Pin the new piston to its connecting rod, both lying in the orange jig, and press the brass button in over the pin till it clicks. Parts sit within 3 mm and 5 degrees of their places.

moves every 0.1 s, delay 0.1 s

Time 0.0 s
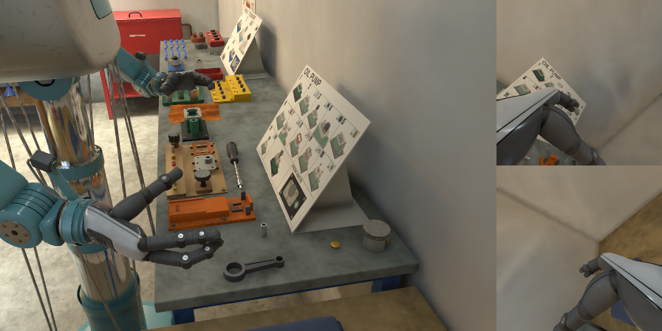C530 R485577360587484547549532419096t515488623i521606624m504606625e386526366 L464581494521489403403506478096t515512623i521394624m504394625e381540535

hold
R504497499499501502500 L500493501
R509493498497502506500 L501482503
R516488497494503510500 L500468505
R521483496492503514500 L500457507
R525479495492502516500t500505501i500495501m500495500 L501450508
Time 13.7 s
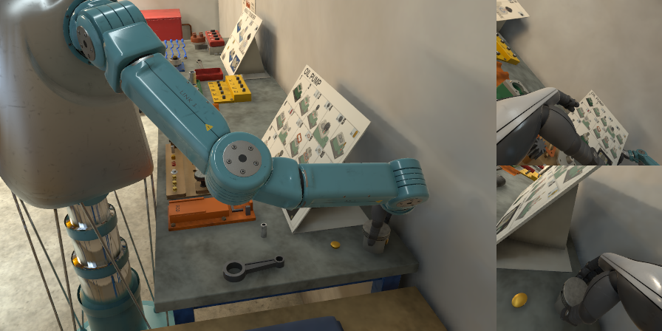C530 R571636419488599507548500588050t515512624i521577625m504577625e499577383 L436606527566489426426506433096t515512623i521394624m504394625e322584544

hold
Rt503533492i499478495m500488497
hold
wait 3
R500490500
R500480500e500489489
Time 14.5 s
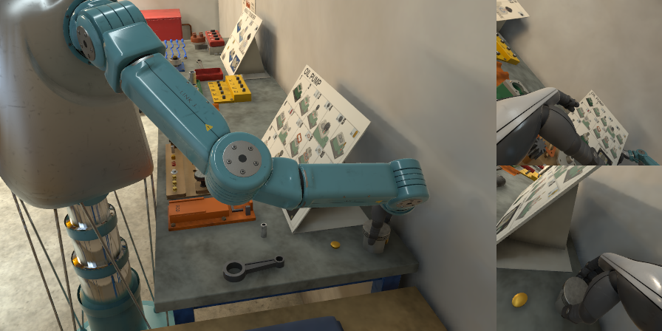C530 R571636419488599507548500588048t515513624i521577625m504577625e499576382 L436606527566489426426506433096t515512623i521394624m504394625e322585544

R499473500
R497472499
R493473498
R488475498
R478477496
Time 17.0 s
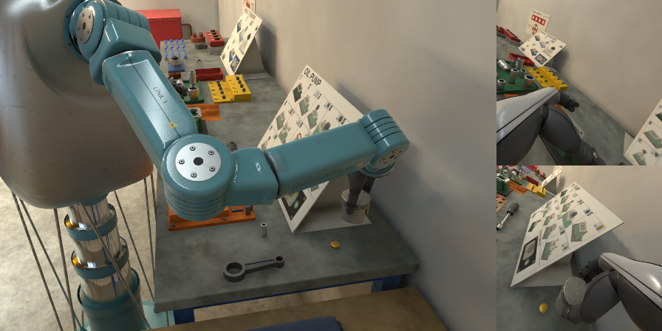C530 R556614416488599507548500588048t515513624i521577625m504577625e487570365 L443612564586538466465496406096t515512623i521394624m504394625e323588539

L501502529506488511500e512510500
L501502528505488511500
L501501526504488510500
L501500520503491508500
L500500513503494506500
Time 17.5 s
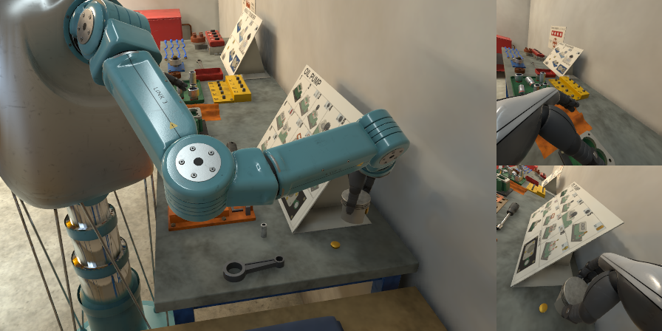C530 R556614416488599507548500588048t515513624i521577625m504577625e487570365 L443614579582555487485499401096t515512623i521394624m504394625e330593540

L500500507
hold
hold
hold
B499504495
B495515482
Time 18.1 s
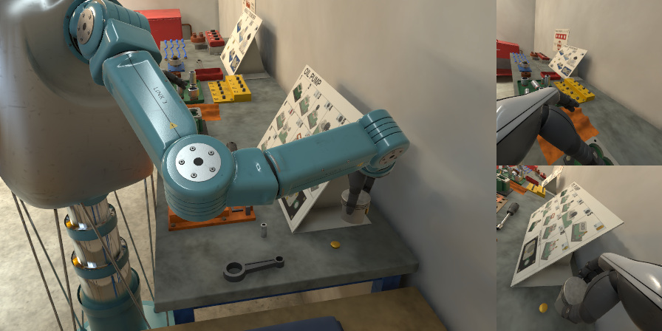C530 R556614415488599507548500588048t515513624i521577625m504577625e486570365 L443614581581557489487500401096t515512623i521394624m504394625e331593541

B490530466
B487543453
B486549447
B487548448
B489539456
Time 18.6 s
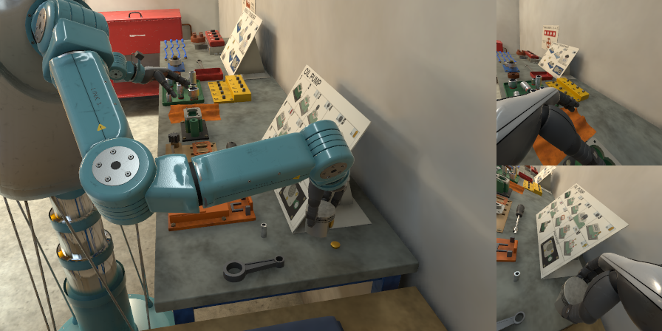C530 R533614404489599508559500581048t515513624i521577625m504577625e458570364 L444614583579557479474500403096t515512623i521394624m504394625e328593559

B492526470
L501500499 B497511487
B500505492
B502511482
B502522467
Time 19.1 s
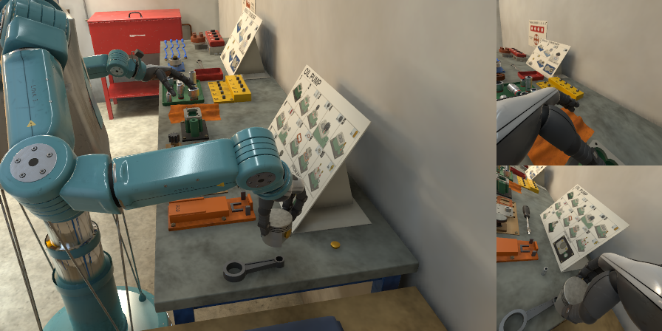C530 R516614397490599510568500574048t515513624i521577625m504577625e434570366 L447614585576558470463500407096t515512623i521394624m504394625e328593575

Rt502532493m501488497 B503533454
B504540443
B505545435
B505548431
B505549429
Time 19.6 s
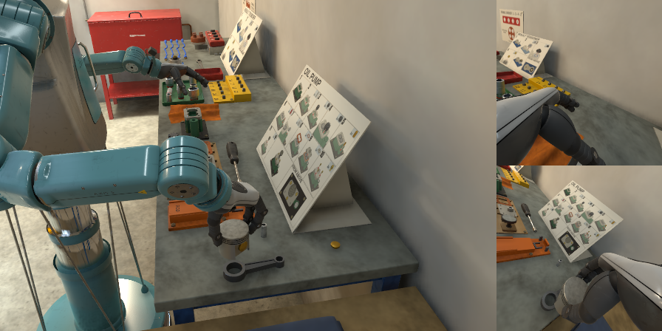C530 R489614390492599512581500558049t515513624i521577625m504576625e400570377 L460614588568557455445500417096t515512623i521394624m504394625e344593604

B505548430
B505546434
B505541440
B504535449
B503527461
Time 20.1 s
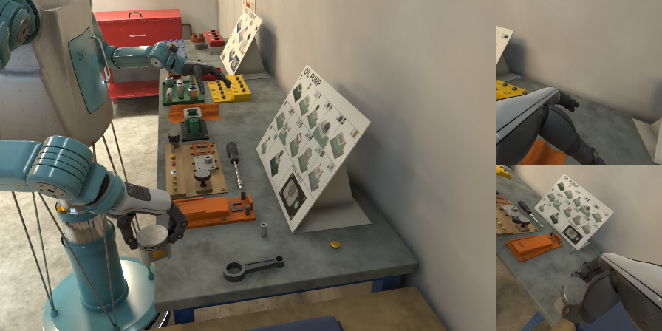C530 R455614388496599513593500536049t515513624i521577625m504576625e367570397 L477614587555557439426500433096t515512623i521394624m504394625e368593631

B502518474
B501508487
hold
hold
hold
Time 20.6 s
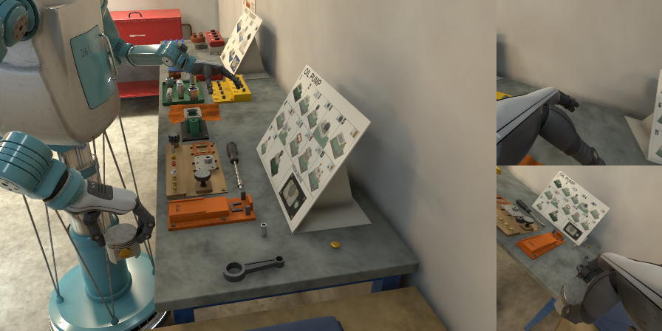C530 R447614389496599513596500529049t515513624i521577625m504576625e362570401 L482614585550557435421500438096t515512623i521394624m504394625e374593635

hold
hold
hold
R504499506500496500500
R510497514500491500500
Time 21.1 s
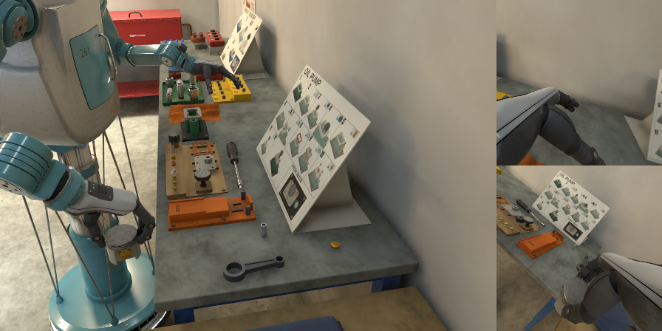C530 R447614389496599513596500529049t515513624i521577625m504576625e362570401 L482614585551557436421500438096t515512623i521394624m504394625e374593635

R516495521500486500500
R519495525500483500500
R519495527500481499500
R519496528500481499500
R519496529501481499500
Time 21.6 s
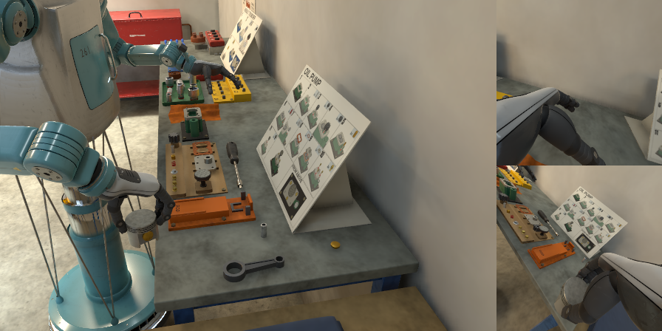C530 R454612399493599512585500553049t515513624i521577625m504576625e371567399 L482614586551557436421500438096t515512623i521394624m504394625e374593635

R518496529501480499500
R518497529501480499500
R518498529500481499500
R517499529500481499500
R517499529500481500500
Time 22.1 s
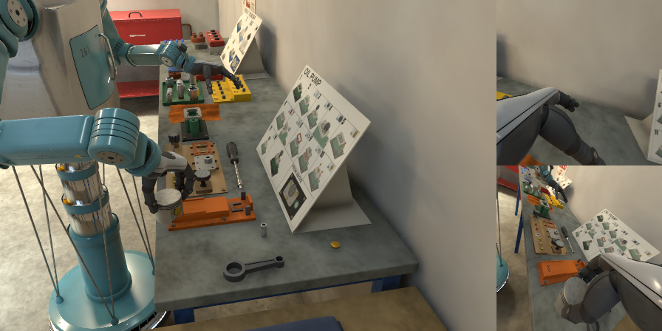C530 R464611416490599509558499581049t515513624i521577625m504576625e391570402 L482614586551557436421500438096t515512623i521394624m504394625e374593635

R517500529500481500500
R517501528500481500500
R516502528500481500500
R516503527500481500500
R515504527499481500500
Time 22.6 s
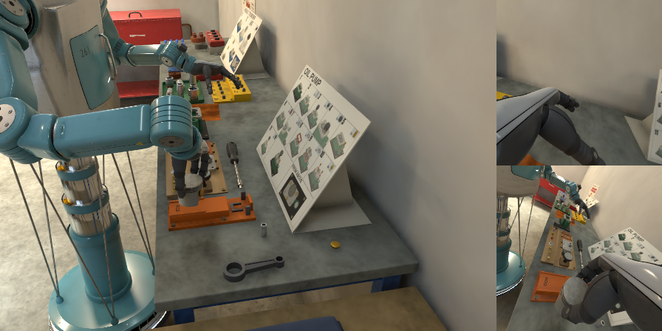C530 R473612431487599505526498596049t515513624i521577625m504576625e409572412 L482614586551557436421500438096t515512623i521394624m504394625e374593635

R515506527499481500500
R514507527499481500500
R514509526499481500500
R512511522499483500500
R509514518499487500500
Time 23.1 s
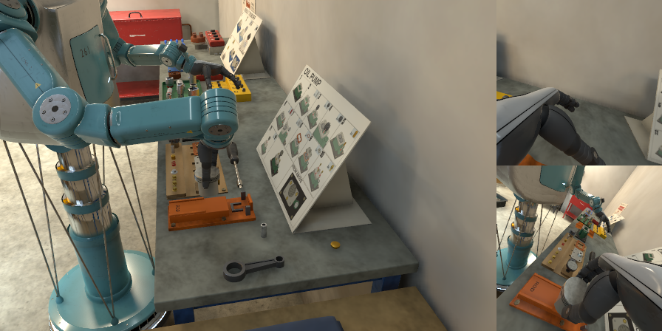C530 R481616444486599499491500600049t515513624i521577625m504576625e425571425 L482614586551557436421500438096t515512623i521394624m504394625e374593635

R505516511499493500500
R502517505499497500500
R501510501
R500503500
hold
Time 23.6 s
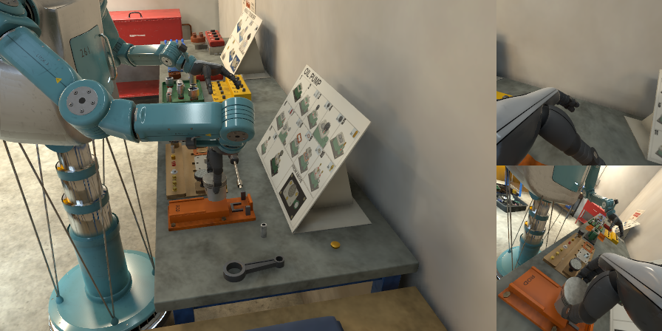C530 R482623448486599497482501598049t515513624i521577625m504576625e429571430 L482614586551557436421500438096t515512623i521394624m504394625e374593635

hold
R499508499
R498516498501500500500
R498516498
R499511499
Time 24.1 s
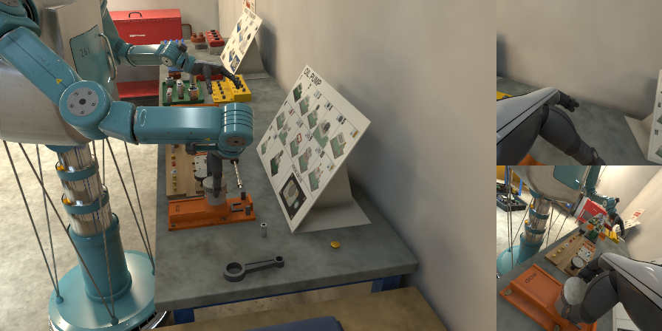C530 R482626448486599497482500598049t515513624i521577625m504576625e428572431 L482614586551557435421500438096t515512623i521394624m504394625e374593635

hold
hold
R500500500
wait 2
R500500500500500501500t501517498i499489498m501494499
Rt501500500i500499500m500499500
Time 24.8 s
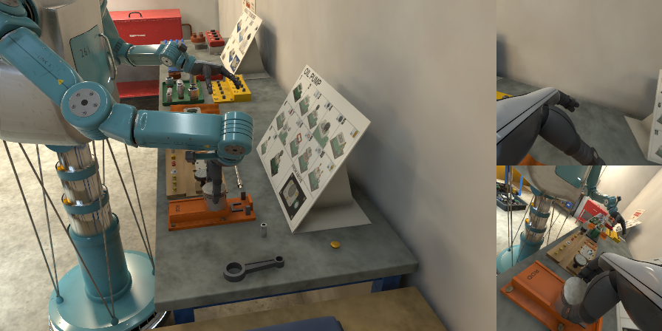C530 R482629447486599498482500598049t515513624i521577625m504576625e429572431 L482614586551557435421500438096t515512623i521394624m504394625e374593635

Rt500499500i500501500m500501500
Rt500499500i500502500m500502500
Rt500499500i500502500m500503500
Rt500498500i500503500m500503500
Rt500495500i500507500m500507500
Rt500497500i500506500
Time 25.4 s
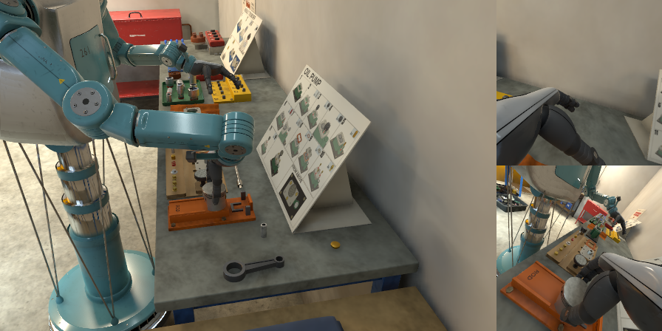C530 R482629447485599498482499598056t515509624i521580625m504580625e429572432 L482614586551557435421500438096t515512623i521394624m504394625e374593635

Rt500499500
Rt500501500
R501494500t500498500i500504500m500504500
R502483500t500498500
R503472500t500496500i500505500m500506500
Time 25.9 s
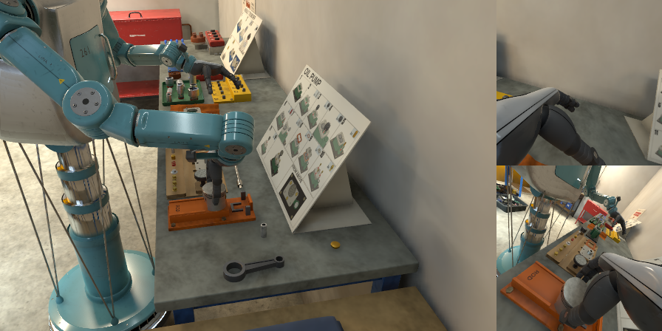C530 R482627447485599498482500598066t515506625i521587625m504587625e429571431 L482614586551557435421500438096t515512623i521394624m504394625e374593635

R503466501t500496500i500504500
R503468501502502501500
R502475499503505501500
R501485498505509502500m500501500
R499495497508512504500
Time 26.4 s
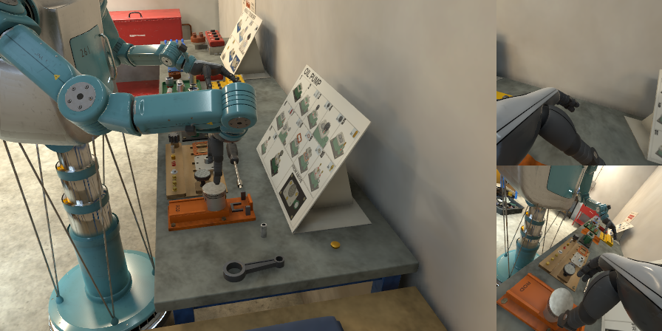C530 R483612447484599501487497599075t515502625i521592625m504592625e429568428 L482614586551557435421500438096t515512623i521394624m504394625e374593635

R499502497509514504500
R499505496509516504500
R498505496509516505500
R498505496509516505500
R498505497509516504500
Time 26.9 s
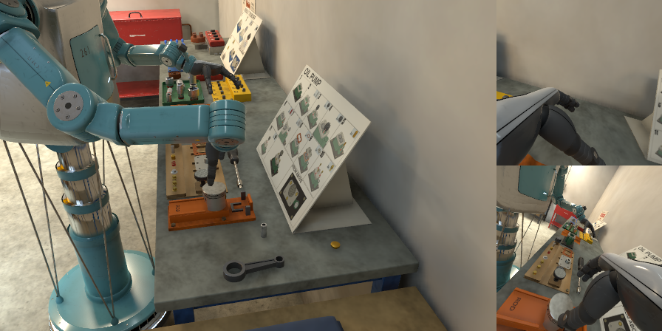C530 R483613447479595522514481597075t515502625i521592625m504592625e424572425 L482614586551557435421500438096t515512623i521394624m504394625e374593635

R497506496510516504500
R497506496510516504500
R497506497509516504500e481511492
R497505497509516504500e480511492
R497505496509516504500e479512494
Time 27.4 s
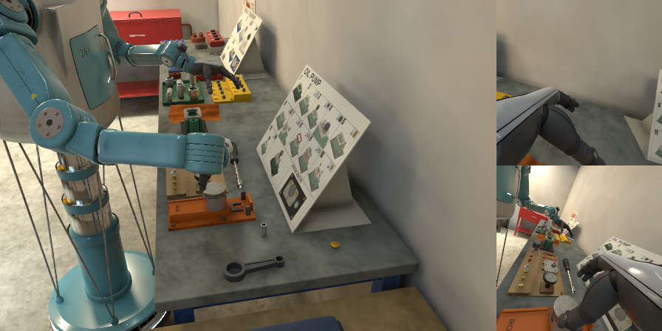C530 R481616446482588543544468584075t515502625i521592625m504592625e414578421 L482614586551557435421500438096t515512623i521394624m504394625e374593635

R497506497510516504500e479514496
R497506497510516504500
R497506497509516504500
R497506496509516504500
R496506497509516504500
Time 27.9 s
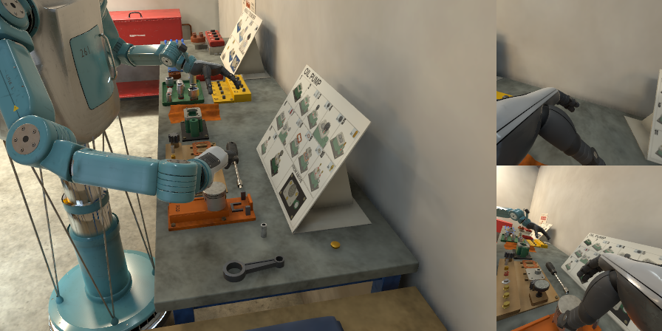C530 R480618445491578561568460561075t515502625i521592625m504592625e403586420 L482614586550557435421500438096t515512623i521394624m504394625e374593635

R496506497510516504500
R497506497510516504500
R497506497509516504500
R496506498509516504500
R496506498509516504500
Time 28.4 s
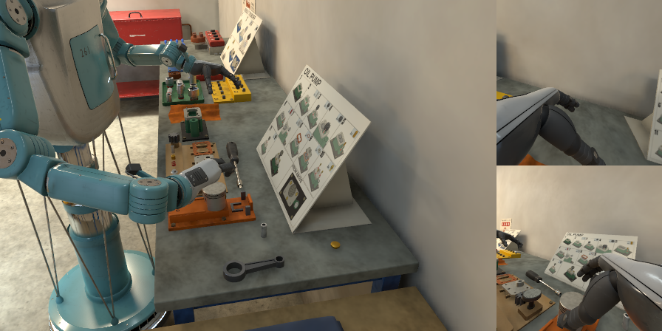C530 R479621444506567574585458531075t515502625i521592625m504592625e390592421 L482614586550557435421500438096t515512623i521394624m504394625e374593635

R496506498509516505500
R496506498510516505500
R496506498510516504500
R496506498509516504500
R495506498509516504500
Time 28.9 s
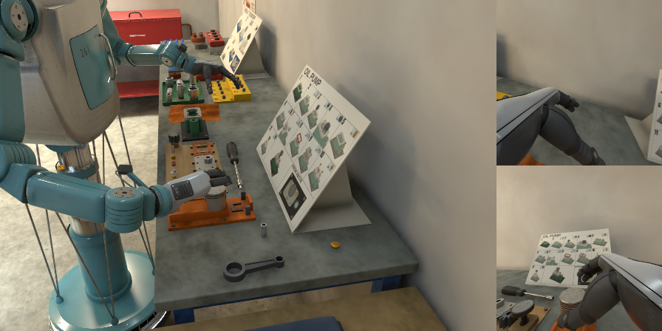C530 R478623443524554580593463498075t515502625i521592625m504592625e377598426 L482614586550557435421500438096t515512623i521394624m504394625e374593635

R495506499509516504500
R496506499509516504500e479506510
R496506499509515504500
R496506499509515504500
R496506499509516504500
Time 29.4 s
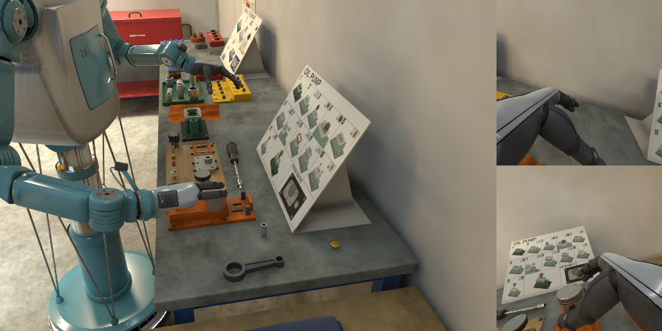C530 R476626442543544579590473466075t515502625i521592625m504592625e366601432 L482614586551557435421500438096t515512623i521394624m504394625e374593635

R496505499509516504500
R496505499509516504500
R496506500509516504500
R496506500509516504500
R497505500509516504500e489488483
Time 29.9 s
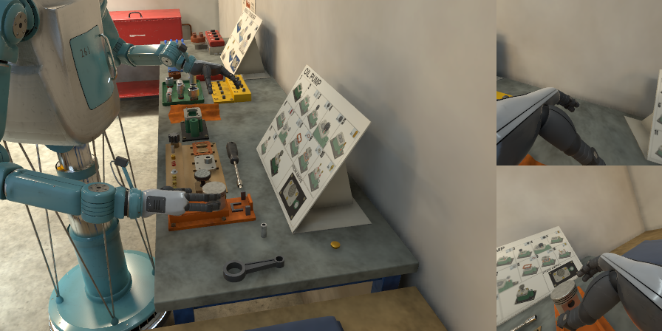C530 R475629441562536570577488437075t515502625i521592625m504592625e357601436 L482614586551557435421500438096t515512623i521394624m504394625e374593635

R501503502508514503500e501475456
R502505503506511502500e511472453
R503509503504507502500e514484473
R507506505502504501500e512497493
R510506508501502501500
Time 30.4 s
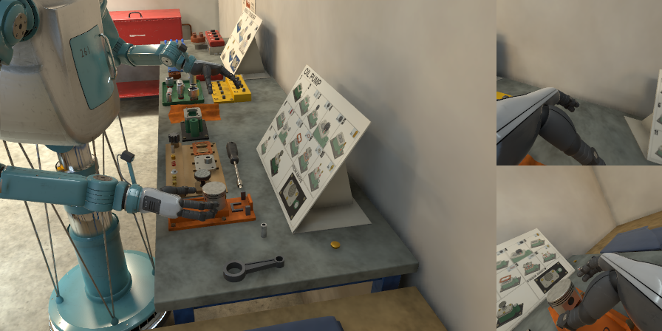C530 R476631443574531560563500423075t515502625i521592625m504592625e360593421 L482614585551557436421500438096t515512623i521394624m504394625e374593635

R512506509
R512506509
R509504507
R504502503
hold
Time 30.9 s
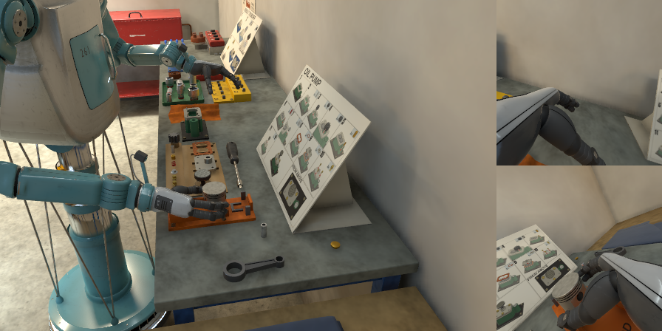C530 R481634447574531559562500422075t515502625i521592625m504592625e365596423 L482614586551557436421500438096t515512623i521394624m504394625e374593635

hold
R500500500t500502500i500497500m500497500
Rt500504500i500495500m500495500
Rt500504500i500495500m500495500
Rt500504500i500495500m500495500
Rt500504500i500495500m500495500
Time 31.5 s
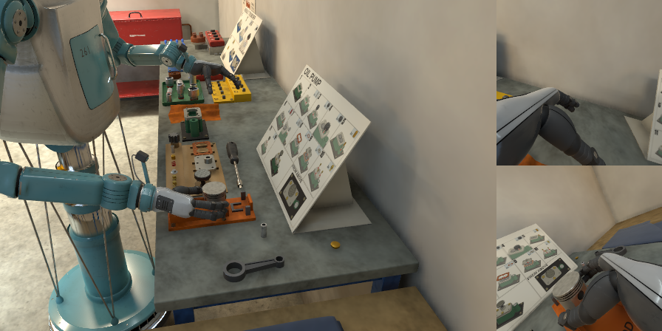C530 R481634447574531559562500422067t515505625i521587625m504588625e365596423 L482614586551557435421500438096t515512623i521394624m504394625e374593635

Rt500504500i500495500m500495500
Rt500504500i500495500m500495500
Rt500504500i500495500m500495500
Rt500504500i500495500m500495500
Rt500504500i500495500m500495500
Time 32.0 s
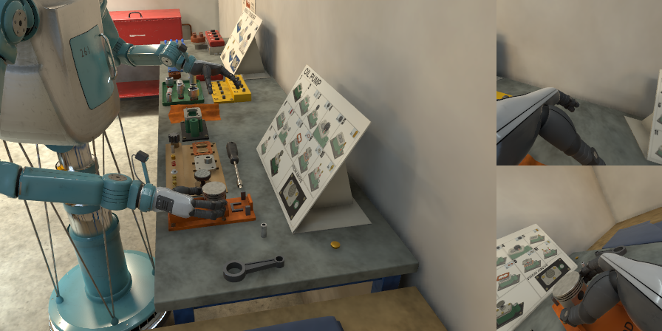C530 R481634447574531559562500422055t515510625i521580625m504580625e365596423 L482614586551557435421500438096t515512623i521394624m504394625e374593635

Rt500499500i500499500m500499500
Rt500512499i500493499m500497499
Rt501524496i499486497m500493498
Rt502533493i499480496m500490497
hold
Rt503533492i500479495m500488497
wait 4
R500490499
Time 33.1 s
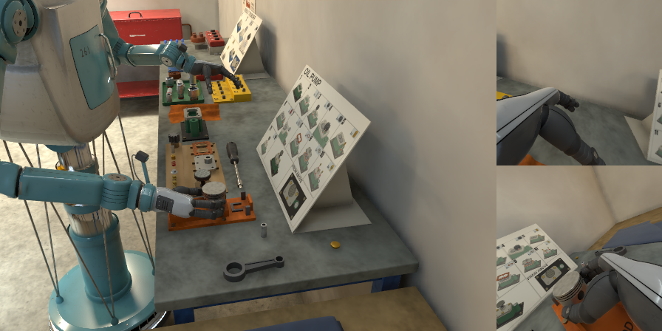C530 R481634447574531559562500422049t515513624i522577625m504578625e365596423 L482614586551557435421500438096t515512623i521394624m504394625e374593635

R501480499500499500500
R501477497500497501500
R502477495501495501500
R505477491501491501500
R507477487501487502500
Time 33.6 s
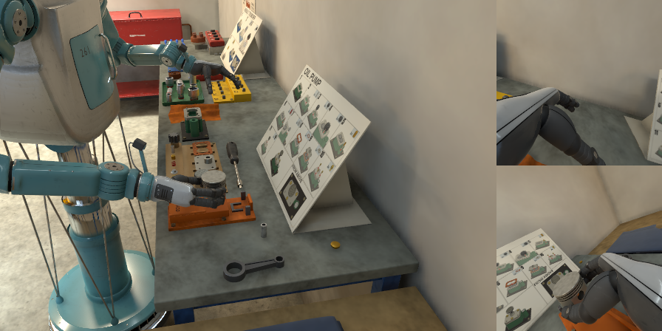C530 R482623445569532565568502427049t515513624i522577625m504578625e368585412 L482614586551557435421500438096t515512623i521394624m504394625e374593635

R509479485501484504500
R510482485501483507500
R511485485501484509500
R511487487500485510500
R511489489499486512500
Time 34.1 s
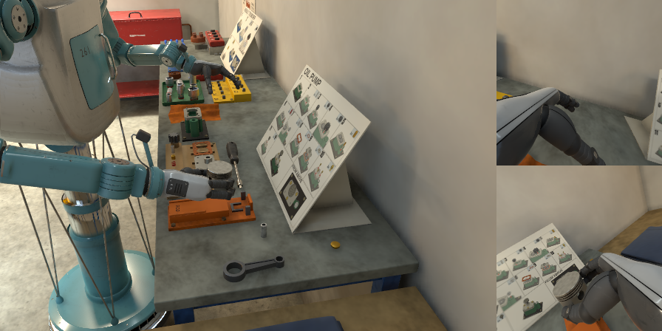C530 R487615438543538582585513450049t515513624i522577625m504578625e379569400 L482614586551557436421500438096t515512623i521394624m504394625e374593635

R511490491497488514500
R511492492495491515500
R510494494494494516500
R509495498494496517500
R509496500493498517500
